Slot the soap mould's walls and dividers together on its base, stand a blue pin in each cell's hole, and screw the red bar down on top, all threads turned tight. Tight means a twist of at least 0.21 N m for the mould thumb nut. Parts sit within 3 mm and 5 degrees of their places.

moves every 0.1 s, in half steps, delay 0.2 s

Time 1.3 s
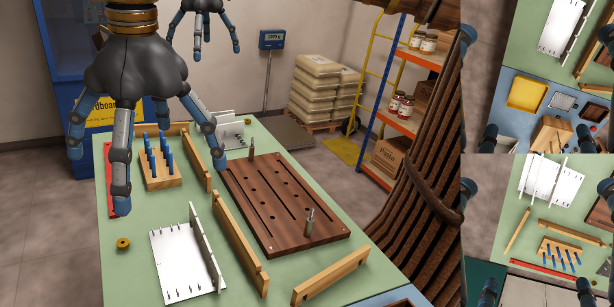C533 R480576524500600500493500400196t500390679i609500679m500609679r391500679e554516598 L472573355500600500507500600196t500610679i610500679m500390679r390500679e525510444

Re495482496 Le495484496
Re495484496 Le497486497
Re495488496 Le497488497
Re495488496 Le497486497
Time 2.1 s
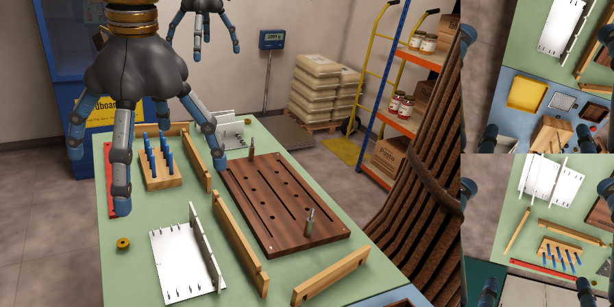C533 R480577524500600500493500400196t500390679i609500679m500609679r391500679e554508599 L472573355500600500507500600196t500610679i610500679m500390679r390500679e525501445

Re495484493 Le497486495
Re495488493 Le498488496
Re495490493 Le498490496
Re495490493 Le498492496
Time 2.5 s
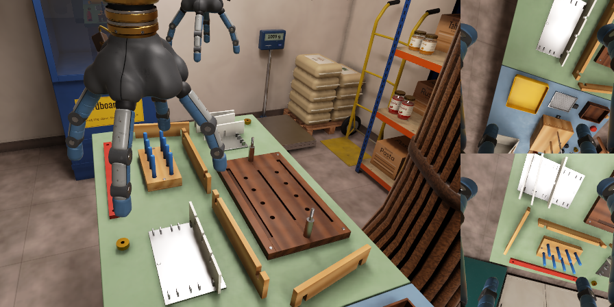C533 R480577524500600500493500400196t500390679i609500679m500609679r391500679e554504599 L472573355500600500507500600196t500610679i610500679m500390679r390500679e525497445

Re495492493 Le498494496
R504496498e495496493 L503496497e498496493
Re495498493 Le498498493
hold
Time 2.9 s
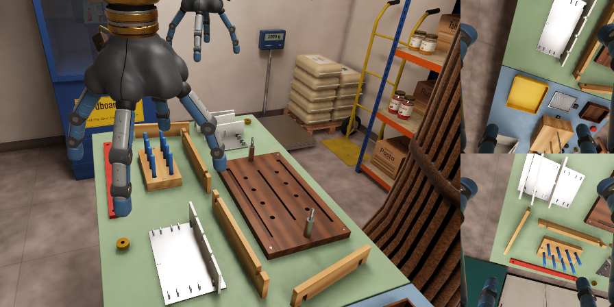C533 R480577524500600500493500400196t500390679i609500679m500609679r391500679e554501599 L472573355500600500507500600196t500610679i610500679m500390679r390500679e525494445

hold
L503498500
R501496498
hold
hold
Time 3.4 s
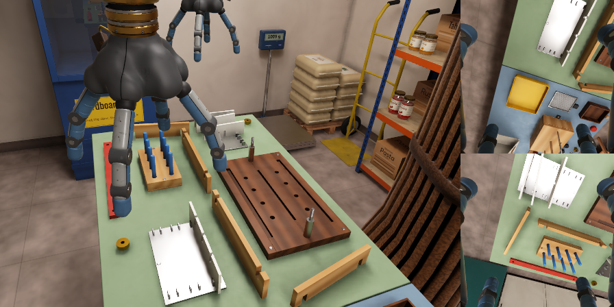C533 R480576524500600500493500400196t500390679i609500679m500609679r391500679e554500599 L472573355500600500507500600196t500610679i610500679m500390679r390500679e525494445

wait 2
L504498495
L505498494499502502500
L504498493
L505498491497502500500e500516497
L506498490497502500500e500520497
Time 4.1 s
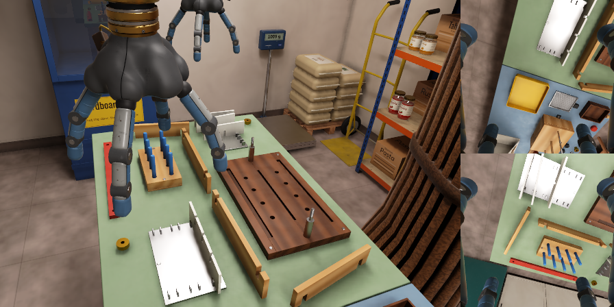C533 R480576524500600500493500400196t500390679i609500679m500609679r391500679e554500599 L472572354500600499508501600196t500610679i610500679m500390679r390500679e525494445

L506498490496504502500e500522497
L506496487494504500500e501526498
L506496484494504500500e500524494
L507496482494504500500e500524494
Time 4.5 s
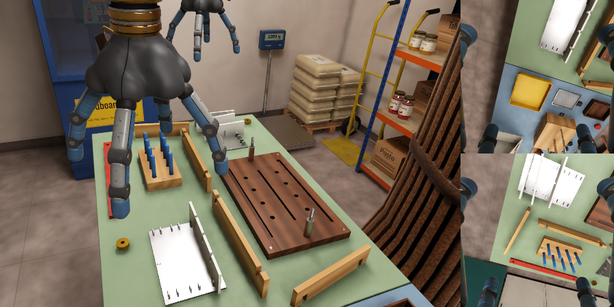C533 R480576524500600500493500400196t500390679i609500679m500609679r391500679e554500599 L472572353499600497510503599196t500610679i610500679m500390679r390500679e525497445

L508494481493506502500e500524494
L508494481493506502500e501528496
L508494481492508501500e503532497
L507492482492508501500e504536498
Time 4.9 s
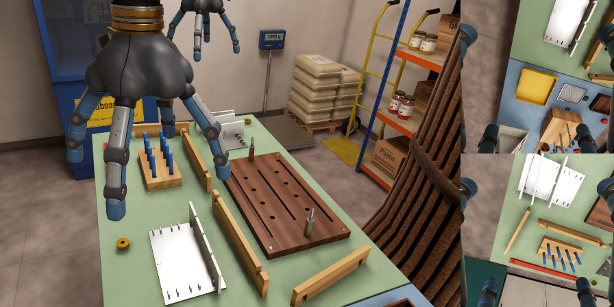C533 R480576524500600500493500400196t500390679i609500679m500609679r391500679e554500599 L473571349498600492513508599196t500610679i610500679m500390679r390500679e525501445

L507490482492508501500e506536500
L505490481490510502500e505538497
L505488481490512502500e507540498
L505486481489512501500e508540499
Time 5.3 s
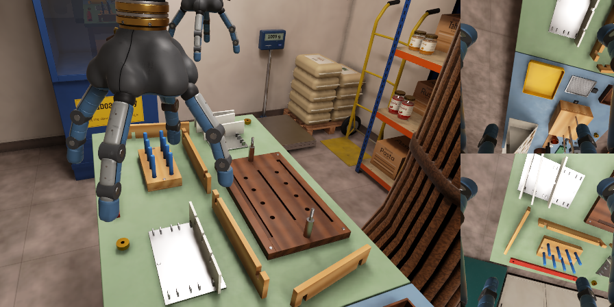C533 R480576524500600500493500400196t500390679i609500679m500609679r391500679e554500599 L474570345497599486519514597196t500610679i610500679m500390679r390500679e526508446

L504484483487512503500e510542498
L503484484487512503500e509544495
L502482486487514503500e511546496
L500480487486514501500e512548495
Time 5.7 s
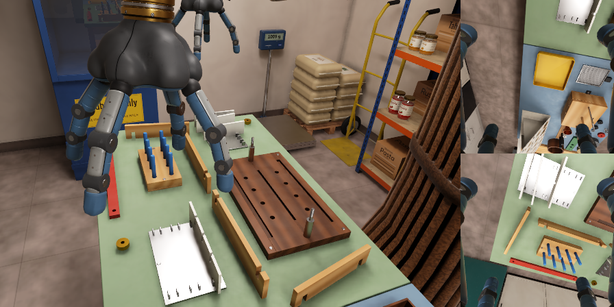C533 R480576524500600500493500400196t500390679i609500679m500609679r391500679e554500598 L475567341494597478528523593196t500610679i610500679m500390679r390500679e528517446

L497478487485516503500e514548493
L495476491486516504500e515548492
L495474493486514504500e516550490
L492472494483514504500e517552489
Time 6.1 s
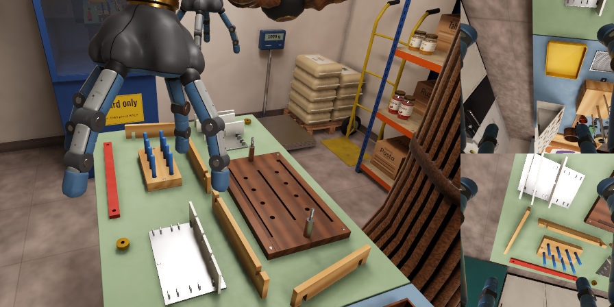C533 R480576524500600500493500400196t500390679i609500679m500609679r391500679e554500598 L474562338490594469538533587196t500610679i610500679m500390679r390500679e531527446

L491472495483516504500e518552484
L490470499485516506500e518552481
L487468503485514508500e520552480
L485468506487514510500e521554475
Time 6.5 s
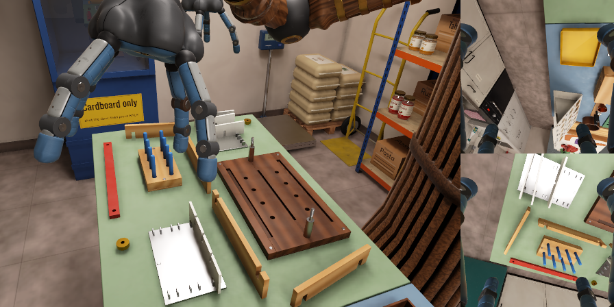C533 R480576524500600500493500400196t500390679i609500679m500609679r391500679e554500598 L471556337483590459546544577196t500610679i610500679m500390679r390500679e535538444

L483468511487514510500e522552474
L482472519485514511500e526554472
L481474526487514513500e527554471
L481478531490516512500e528554466
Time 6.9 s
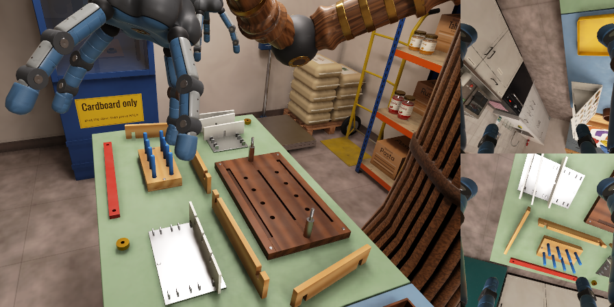C533 R480576524500600500493500400196t500390679i609500679m500609679r391500679e554500598 L467549339473583452551555567196t500610679i610500679m500390679r390500679e540549439

L483482536491516511500e529552462
L485486537493514512500e530552458
L489492535497510516500e531552450
L494496526502504520500e531548445
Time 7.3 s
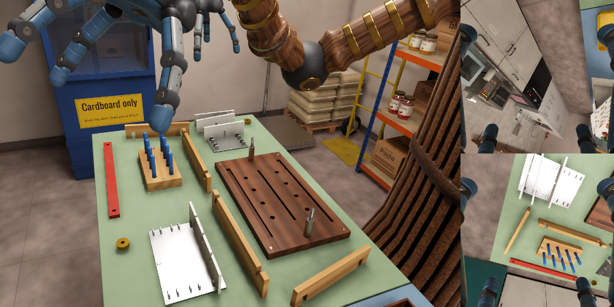C533 R480576524500600500493500400196t500390679i609500679m500609679r391500679e554500598 L462543346461576448553565555196t500610679i610500679m500390679r390500679e547561432

L497498510508496522500e524540440
L504500493513488522500e519530437
L507502480516484521500e514524439
L509500471518482523500e513518441
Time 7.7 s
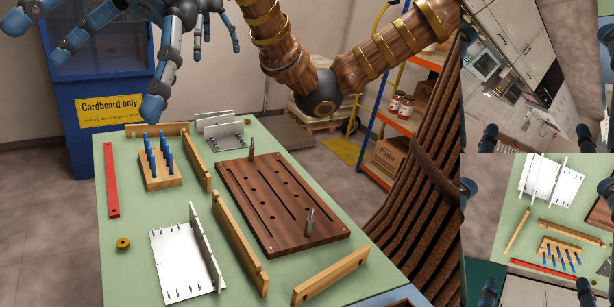C533 R480576524500600500493500400196t500390679i609500679m500609679r391500679e554500598 L459542353450570449545571554196t500610679i610500679m500390679r390500679e553572421

L511500468520478522500e512516442
L515502466520478522500e513514443
L517506467522478521500e517514446
L516508469522478521500e517512449
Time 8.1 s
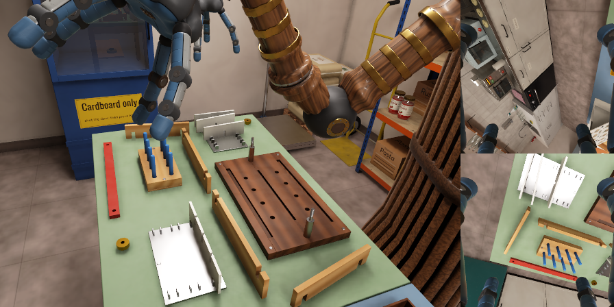C533 R480576524500600500493500400196t500390679i609500679m500609679r391500679e554500598 L460542348447568450524569568196t500610679i610500679m500390679r390500679e557577408

L515506473520480520500e518512450
L514506480521482518500e517510452
L509504489521484518500e517508454
L501500498520488517500e514504455
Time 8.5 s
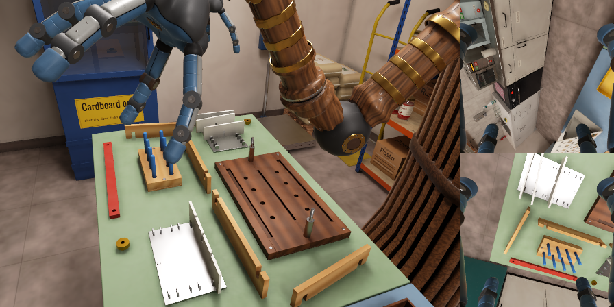C533 R480576524500600500493500400196t500390679i609500679m500609679r391500679e554500598 L463544342444568451502559581196t500610679i610500679m500390679r390500679e561580397

L495494509517492517500e512500455
L488486521516498516500e508498457
L479478537514506514500e502492454
L473470551510512513500e496486452
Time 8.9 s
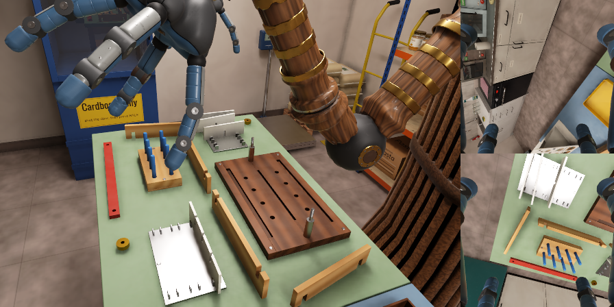C533 R480576524500600500493500400196t500390679i609500679m500609679r391500679e554500598 L463544342441567455486546588196t500610679i610500679m500390679r390500679e565581387

L471470559507516511500e493482452
L472472565505520507500e493478452
L475478568505522504500e493478452
L482488566505522504500e496480452
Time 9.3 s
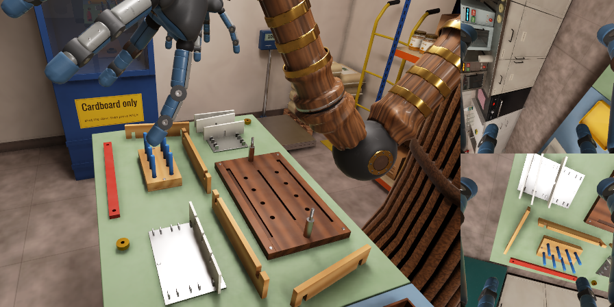C533 R480576524500600500493500400196t500390679i609500679m500609679r391500679e554500598 L457539352432564464487537592196t500610679i610500679m500390679r390500679e565579377

L489500563504520501500e500482450
L494506560504520495500e500478450
L500518560504520493500e503478453
L503528555502518491500e506480455
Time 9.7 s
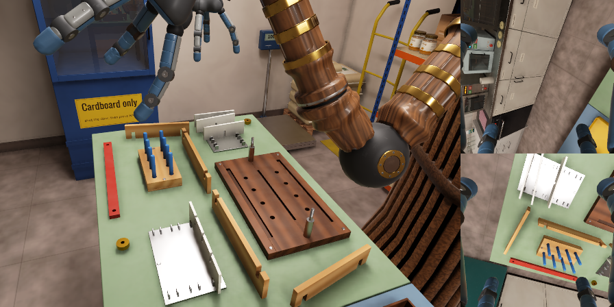C533 R480576524500600500493500400196t500390679i609500679m500609679r391500679e554500598 L452537367427564476500535594196t500610679i610500679m500390679r390500679e565575366

L507538550498518490500e506482458
L510548545493520486500e506484461
L511558540490520484500e505484465
L512560536486520483500e504482470
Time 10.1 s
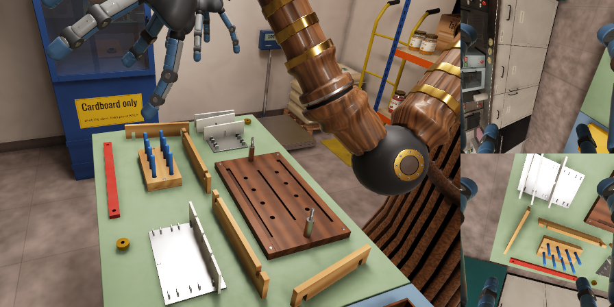C533 R480576524500600500493500400196t500390679i609500679m500609679r391500679e554500598 L452544380428568485514534593196t500610679i610500679m500390679r390500679e566571356

L514564533483520483500e503482471
L517562527480522483500e502482470
L522556524480526483500e501476464
L532546521481530482500e500466456
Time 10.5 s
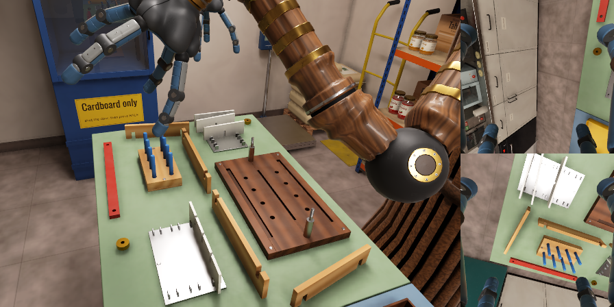C533 R480576524500600500493500400196t500390679i609500679m500609679r391500679e554500598 L455558388435575487531542586196t500610679i610500679m500390679r390500679e568568349

L540532515485532480500e500458450
L546520507488530480500e498454449
L550510503493526481500e500452450
L553502502495524481500e502452454
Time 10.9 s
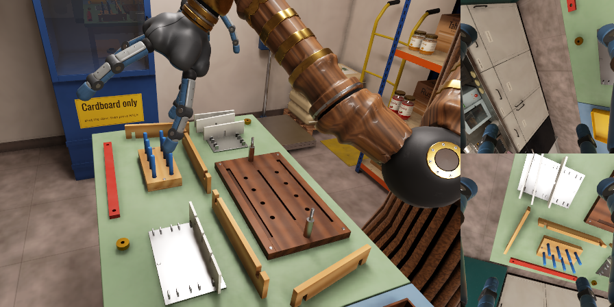C533 R480576524500600500493500400196t500390679i609500679m500609679r391500679e554500598 L461569393443581488554548570196t500610679i610500679m500390679r390500679e570562340

L554498501498522480500e503452456
L555498499500522482500e505452457
L555498497500520482500e505454460
L556496495498518480500e504454464
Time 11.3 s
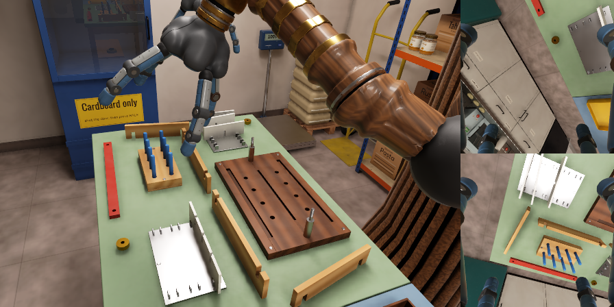C533 R480576524500600500493500400196t500390679i609500679m500609679r391500679e554500598 L472572393452588494571543555196t500610679i610500679m500390679r390500679e572552329

L558496493498516480500e504454467
L558496493500516482500e507458470
L558498493499514483500e507462472
L556498492499512483500e508462475
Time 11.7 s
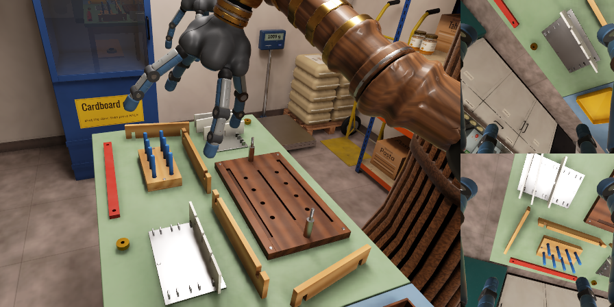C533 R480576524500600500493500400196t500390679i609500679m500609679r391500679e554500598 L485572392464593498583533544196t500610679i610500679m500390679r390500679e575543320

L556496492499512483500e506462477
L553496492499512483500e507466480
L552498491500510484500e507468482
L550498493500508484500e507470482
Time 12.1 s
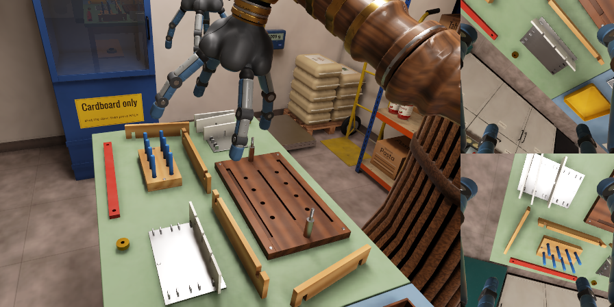C533 R480576524500600500493500400196t500390679i609500679m500609679r391500679e554500598 L498573390475597499591524535196t500610679i610500679m500390679r390500679e578535313

L546498492500508484500e504472485
L542496493499508486500e503474487
L539496494499506489500e503476490
L536498494499504489500e503478490
